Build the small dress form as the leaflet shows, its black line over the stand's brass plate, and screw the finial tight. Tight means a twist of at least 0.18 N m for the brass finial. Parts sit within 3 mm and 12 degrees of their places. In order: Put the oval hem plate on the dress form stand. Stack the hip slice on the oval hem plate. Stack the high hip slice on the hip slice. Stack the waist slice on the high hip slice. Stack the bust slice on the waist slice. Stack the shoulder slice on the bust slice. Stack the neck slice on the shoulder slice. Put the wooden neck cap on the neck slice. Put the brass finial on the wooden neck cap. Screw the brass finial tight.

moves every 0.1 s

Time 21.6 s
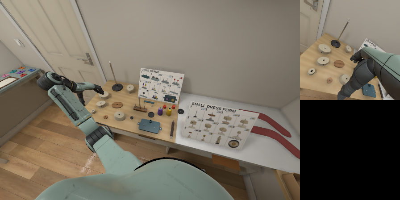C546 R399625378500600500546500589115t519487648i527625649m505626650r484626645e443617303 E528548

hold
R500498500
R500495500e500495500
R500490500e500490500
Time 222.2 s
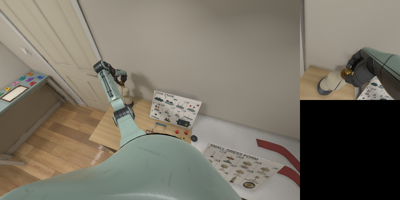C553 R439654417499600500562501579021t518536648i530577650m508576649r486552567e466625319 E512554

R499500501500535499500t503510498m500497499
R500499501500524499500t502504499i500498499m500499499
Rt501500500i500501500m500501500
R500499501500493500500t500499500
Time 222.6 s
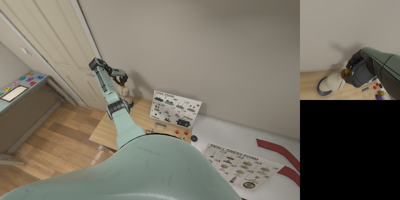C553 R439654417500600500580500560023t518535648i530577650m508577649r486552567e460615324 E512554

R500500501500478500500i500501500m500501500
R501500500500469500500t500499500i500501500m500501500
R501500499500465500500t500499500i500502500m500502500
R501500500500463500500
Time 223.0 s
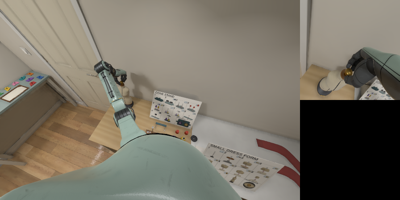C553 R439654417500600500543500590026t518533648i530579650m508579649r486552567e467626318 E512554

R501501500500462500500i500501500m500501500
R501501500500462501500m500501500r500499502
R501500500500462501500
R501500500500462501500
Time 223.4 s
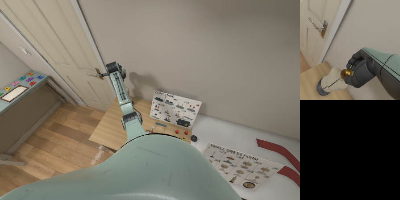C553 R439654417501600500486500599027t518533648i530580650m508580649r486551569e476633316 E512554

R501500500500462501500t501499500r500499502
R501500500499461501500r501498505
R500500501499462501500i500501500m500501500r501498507
R500500501499462502500t501499500r500499506
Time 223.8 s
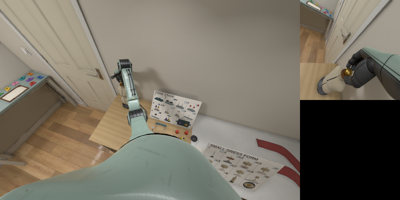C553 R439654417501600500434501575029t519532648i530580650m508580649r487549575e483631321 E512554

R501499500499462502500r500499505
R501499500499463501500t501503500i500498500m500498500r500500504
R500500500499464501500t500505500i500496500m500496500
R500500500499468501500
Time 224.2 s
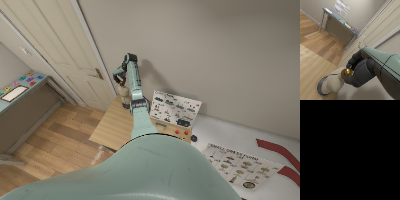C553 R439654417500600500404500529024t519535649i530578650m508578649r487549579e487620331 E512554

R501499500500481501500t500501500i500496500m500496500
R500499500500496500500t500502499i500499500m500501500
R500499499499512500500t501506498i500498499m500499499r500500498
R500500499499525500500t501511497i499496498m500497498r500500496
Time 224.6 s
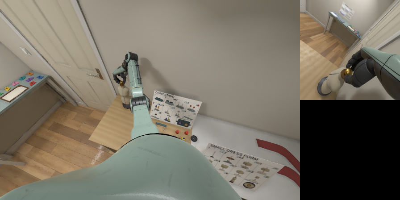C553 R439654417500600500405500531023t519536648i531578650m508578649r487549579e487617333 E512554

R500500499500532500500
R499500499500535500500i499495499m500496499r500500497
R499500500500537500500t503509498r500500497
R499500500500538500500r500500497
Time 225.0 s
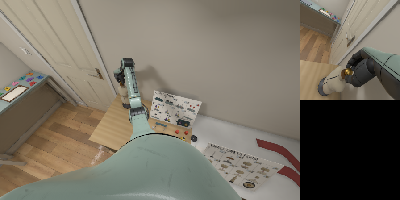C553 R439654417499600499434500576021t518537648i531577650m508577649r487549574e485629323 E512554

R499500500501539499500t504509498r500500497
R499500500500539499500r500501497
R499500501500539499500
R499500501500538499500r500501497
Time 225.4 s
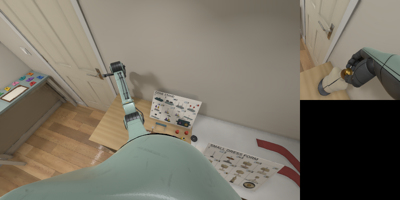C553 R439654417499600499488501599021t519536648i531577650m508576649r487550571e479633317 E512554

R499500501500538499500
R499500501500538499500r500501497
R499500501500539498500
R499500501500539498500
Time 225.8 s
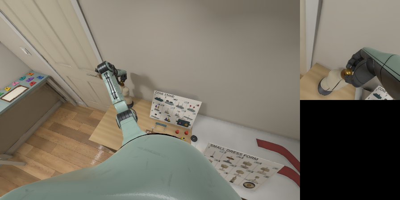C553 R439654417499600500537501593021t519536648i531577650m508576649r487551568e469629317 E512554

R500500501500537499500
R500500501500536499500
R500500501500530499500t502506499i499497499m500498499
R500500501500517499500t501502500i500499500m500499500
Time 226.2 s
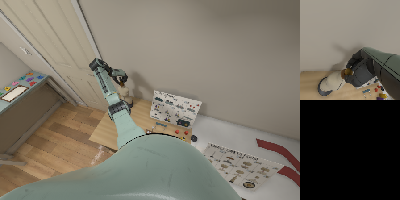C553 R439654417499600501580500560021t518536648i530577649m508576649r487551567e461617323 E512554

Rt500499500i500501500m500501500
hold
Ri500502500m500502500
Rt501500500i500502500
Rt501499500
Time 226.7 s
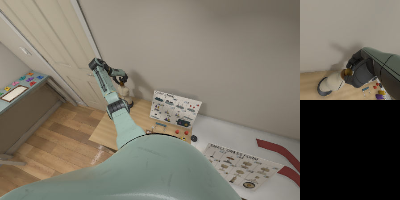C553 R439654417500600501581500558026t518534648i531579650m508578649r487551567e460615324 E512554

R501500500499496500500m500501500
R501500500499484500500
R501500500500473500500
R501500500501467500500
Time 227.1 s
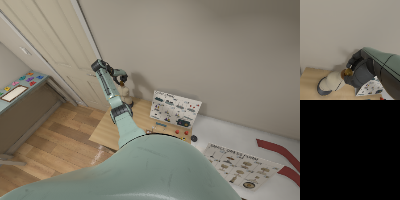C553 R439654417500600500561500579027t519533648i531580650m508579649r487551567e464621321 E512554

R501500499500463500500t500501500
R501500499500462500500
R501500500500462501500r500499502
R500500501500462501500t500499500r500499503
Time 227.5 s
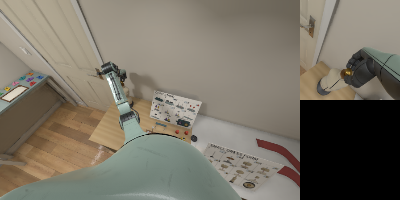C553 R439654417501600499508500600027t519533648i531580650m508579649r487550568e473631316 E512554

R500500500500462501500
R501500500500462501500
R501500500500462501500m500501500r500499503
R500500501500462502500i500501500r500499506
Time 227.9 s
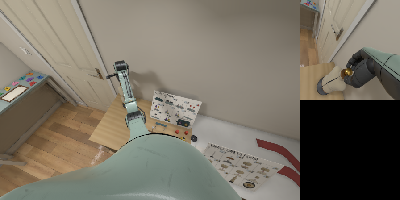C553 R439654417501600500452500588028t519532648i531580650m508580649r487549572e481633318 E512554

R500500501499461502500r500499507
R501499501499461501500t500499500r500499506
R501499501500462501500t501500500r500500504
R501499500500464501500t500504500i500496500m500496500
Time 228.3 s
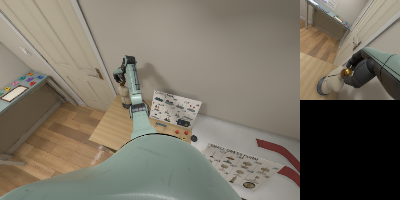C553 R439654417501600501412500547029t519532648i531580650m508580649r487548579e486625326 E512554

R500499500499466501500r500500501
R500499500499474501500t500504500i500496500m500496500
R500499500499488501500t500501500i499500500m500501500
R500499499499504500500t501504499i499499500m500500499r500500498
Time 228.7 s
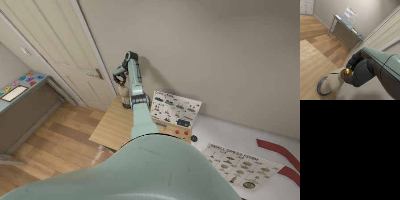C553 R439654417500600500402500519024t519535649i531579650m508578650r487548580e487615334 E512554

R500500499500520500500t501508498i499497499m500498499r500500496
R500500499500530500500t501509498i500496499m500497499
R499500499500535500500t501509498i500494498m500496499r500500496
R499500500500537500500m500495499r500500497
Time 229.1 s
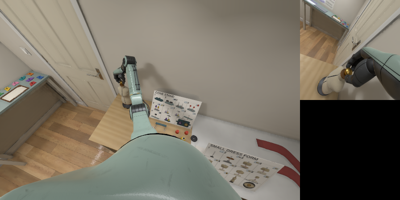C553 R439654417500600500421500561021t517537648i531577650m508576649r487548575e486625326 E512554

R499500500500538500500i499495499r500500497
R499501500500539499500t504508498r500501497
R499501499500539499500t505509498r500501497
R498501499500538499500
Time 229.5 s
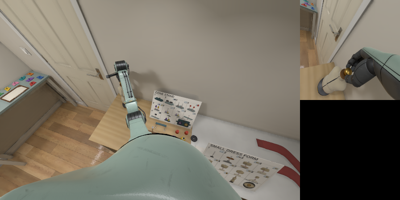C553 R439654417499600499468500595020t517537648i531577650m508575649r487549571e481633318 E512554

R498501500500538499500m500498499r500501497
R498501500500538499500
R498501500500539499500
R498501501500539499500t505509498r500502498
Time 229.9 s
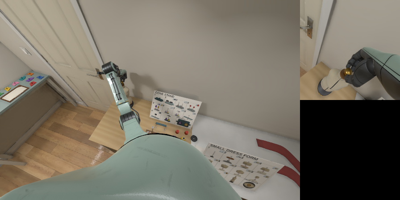C553 R439654417499600500526501597020t518536648i531577650m508575649r487550568e473631316 E512554

R498501501500538498500
R498501501499537498500
R498501502499536499500
R498501502500534499500t504508498m500499500
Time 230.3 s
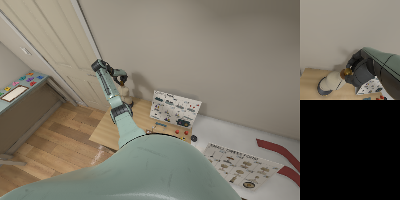C553 R439654417499600500573501569020t517536648i531577650m508575649r487552567e463621321 E512554

R499501501500522499500t502503500i500498500m500499500
Rt501500500i500501500m500499500
R500500501499491500500m500500499
R500501501499477500500t501500500i500502500
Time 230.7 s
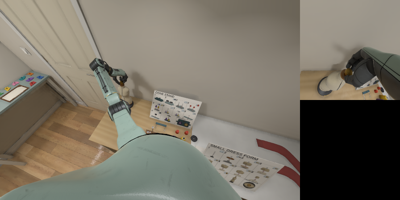C553 R439654417499600500574501567023t518534649i531578650m508576649r487552567e461617323 E512554

R501501500500469500500t500499500i500502500m500501500
R501501499500465500500t500499500i500503500m500502500
R500500500500464500500t499499499i500502500
R501500500500464500500
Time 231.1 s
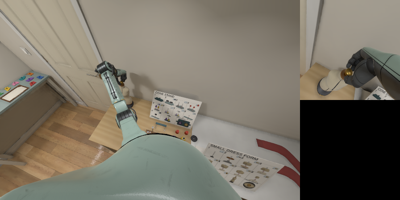C553 R439654417501600500530500595027t518533648i531580650m508578649r487552567e469628317 E512554

R501500500500463501500
R501500500500463501500t500499500m500501500r500498504
R501500500500464501500t501499501m500501501r500497507
R501501500500464501500m500502501r500497509
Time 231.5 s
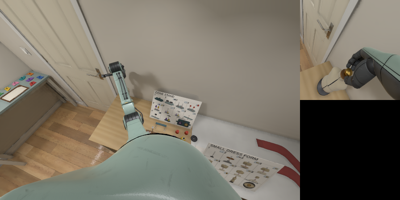C553 R439654417501600500475500597029t518532648i531580650m508579649r487549572e478633316 E512554

R501500500500464501500r500498507
R501499500500463501500t501500500r500499505
R500500501499463501500r500500503
R500500501499463501500r500500502
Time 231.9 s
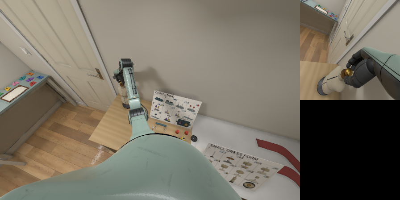C553 R439654417501600500428500569029t519532649i531580650m508580650r487548579e484630322 E512554

R501499501499464501500t501504500i500497500m500497500
R501500500499464501500t500505500i500495500m500495500r500500501
R501499500499472501500t500505500
R501499500500486501500t500502500i499500500m500500499
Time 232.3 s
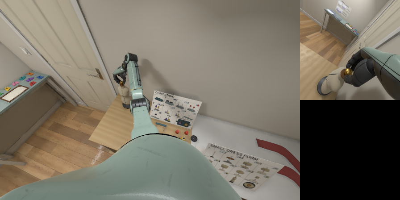C553 R439654417500600500405500530023t519535649i531578650m508577650r487548580e487619331 E512554

R500500499500504500500t500505498i499498499m500499499r500500498
R500500499499523500500t501509497i499496498m500498498r500500496
R499500499499534500500m500497499
R499499499500537500500t502509498i500495499m500496499r500500496
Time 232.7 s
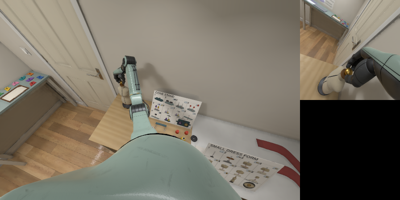C553 R439654417500600499421501561021t518537648i531578649m508577649r487548576e486625326 E512554

R499500500501538500500r500500497
R499500500501538500500t504508498i499495499r500500497
R499501500500538499500r500501497
R499501500500538499500
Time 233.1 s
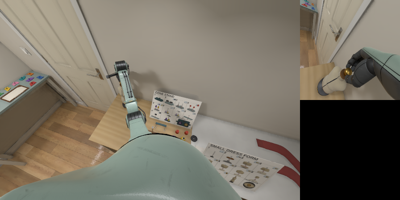C553 R439654417499600500467500595020t517537648i531577650m508575649r487549572e481633318 E512554

R498501500500538499500t506508499r500501497
R498501500500538499500
R498501500500539499500r500501497
R499501501500539499500
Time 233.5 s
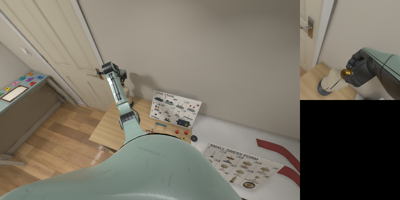C553 R439654417499600500525500597021t519536649i531577649m508576649r487550569e473631316 E512554

R499501501500540499500
R499500501499540499500t504510497r500502499
R499500501499538498500t504508498i499497499m500498499r500501499
R500500501500527498500t501503500i500499500m500499500
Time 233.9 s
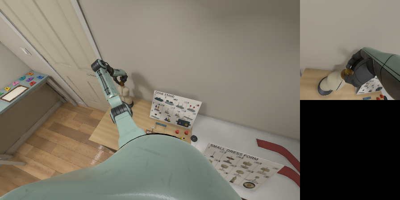C553 R439654417499600500573500569021t519536648i530576649m508577649r487552567e463621321 E512554

R500500500500515499500t499500500i500501500m500499500r500499501
R501500500500508500500t499499500m500499500
R501500500499506499500i500502500m500500499
R501500500499504499500t500499500m500501500
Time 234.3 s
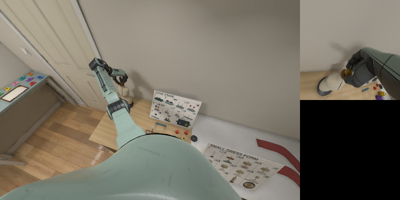C553 R439654417500600500581500559025t518533649i531578649m508577649r487551568e460615324 E512554

R500500500500502500500t500498500i500503500m500503500
Rt500496500i500503500m500504500
hold
R500500500500499500500t501498500i500502500m500502500r500499504
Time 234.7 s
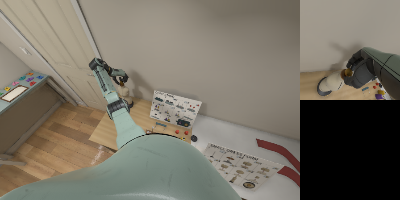C553 R439654417500600500581500558032t518530649i531581649m508581649r487551569e460614324 E512554

R500500500500490500500m500501501r500499506
R501500499500478500500m500501501r500498508
R502500499500472500500i500501501r500499506
R502499499500471500500m500501500r500499505
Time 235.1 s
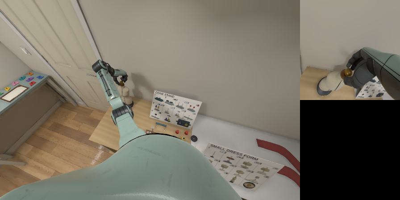C553 R439654417500600500558500581033t519529649i531582650m508582650r487548577e464623320 E512554

R502499499500470501500
R501500500500470501500
R501501500500471500500r500500501
R501500500500472500500
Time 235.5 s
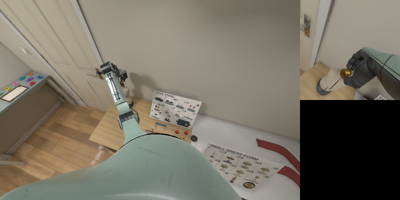C553 R440654417501600500516500599034t519529649i531582650m508583650r487548579e472631316 E512554

R501500500500481501500
hold
hold
hold
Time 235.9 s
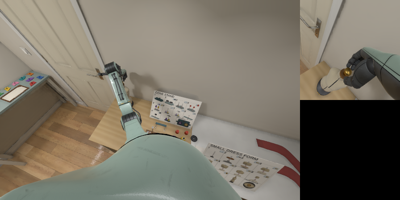C553 R440654417500600500505500600034t519529649i531582650m508583650r487548580e475632316 E512554

R499500500t501502500i500498500m500499500
R499500500t501507499i500496499m500497499r500500499
Rt501502500i500497500m500498500r499500500
Rt500504500i500495500m500496500r500500501
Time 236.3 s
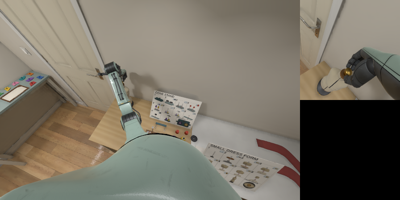C553 R439654417500600500505500600027t520533648i531579650m508581650r486548579e475632316 E512554

Rt500503500i500495500m500496500r500500501
Rt500504500i500494500m500495500
Rt500499500i500499499m500495500
Rm500496500
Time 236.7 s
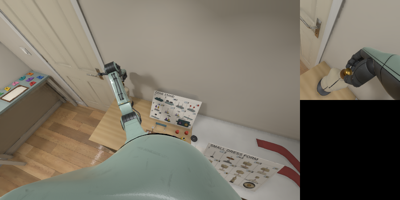C553 R439654417500600500505500600024t519534649i531577650m508576650r487548580e475632316 E512554

Rt501510498i499493498m500497499r500500498
Rt502522494i498487497m499492496r500500496
Rt502525492i498486496m499491495
Ri498486496m499491496r500500496
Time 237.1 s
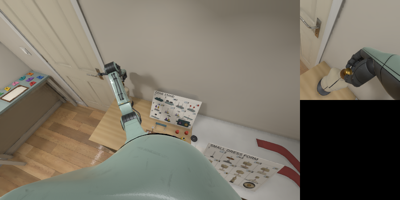C553 R439654417500600500505500600019t519536648i531576650m508574649r487548576e475632316 E512554

R500501500t502521493m500492497r500500497
R500503500t502520494r500500497
R500505500m500493498r500500497
R500507500t502522493m500493497r500501497
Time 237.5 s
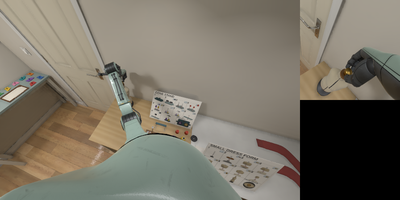C553 R439654418500600500505500600019t519536648i531576650m508573649r487548573e475632316 E512554

R500508500500504500500t503524492i497485495m500492497r500501497
R500507500499509500500t503526491i497484495m500491496r500501497
R499507500499512499500t503525492r500501497
R500507500499512499500t504524492m499491497
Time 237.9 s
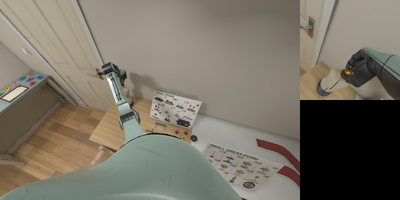C553 R439654418500600501519499598019t516536648i531575650m508574649r487550569e473632316 E512554

R500507499499512500500t506524492i497485495r500502498
R500507499499512500500
R501507499499512499500t508523493i497486496
R501507499499511499500t510522493
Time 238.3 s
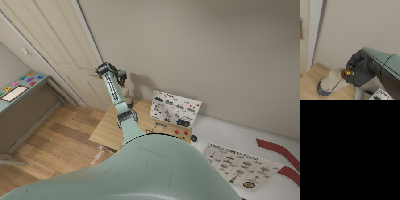C553 R439654417499600501535499594018t514537648i532574650m508575649r487552567e470630316 E512554

R501507499499507499500i497487496
Rt511521494
Rt512520494m500491496
R501507500499501500500
Rm500492497
Rt510515496i498490497m500494498
